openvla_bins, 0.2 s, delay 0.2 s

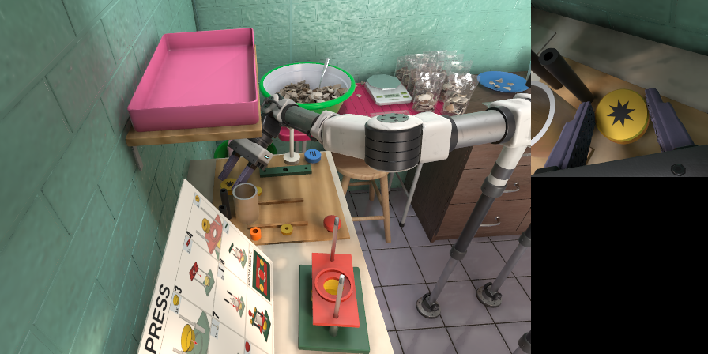R -93 12 921, -56 83 6, -64 -47 60, 49. Base. Camera 678, -5 -75 -65

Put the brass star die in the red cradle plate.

150 115 105 129 138 137 93 128 128 128
